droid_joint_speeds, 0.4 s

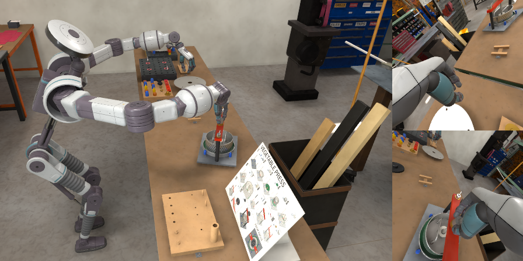R joints 134 55 -107 80 119 -56 -33, 844 -338 200, 0 0 -100, 64 76 0, 22, tips 19 35 153, 31 76 155, 6 80 155. L joints 117 54 -80 68 106 -67 -34, 883 415 193, 0 0 -100, -71 71 0, 16, tips 21 -40 153, 30 -76 155, 6 -76 155. Torso joints 432. Base. Camera 208 -1744 1107, 28 79 -54, 95 -32 3

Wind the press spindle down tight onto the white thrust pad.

[0.18, 0.03, -0.24, 0.22, -0.37, 0.25, 0.80, 0.94, 0.006, 0.002, -0.001, 0.000, 0.000, 0.000, -0.001, -0.003, -0.002, -0.01, 0.00, 0.00, 0.00, 0.00, 0.00, 0.00, 0.87, 0.000, 0.000, 0.000, 0.000, 0.000, 0.000, 0.000, 0.000, 0.000, 0.003, 0.000, 0.000, 0.000]
